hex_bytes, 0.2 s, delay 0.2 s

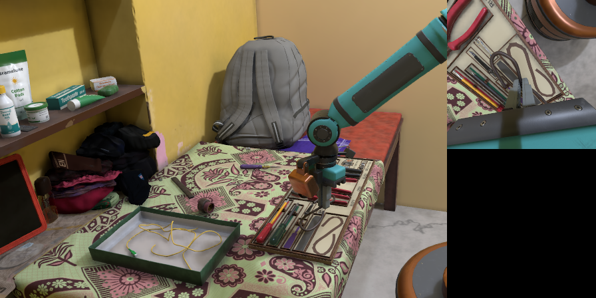R 231 633 1149, -1 100 0, 61 1 -79, 6. Base. Camera 725, -3 36 93, 100 8 0

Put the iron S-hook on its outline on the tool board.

80480B8D47FC7FF7F5FFF800800800
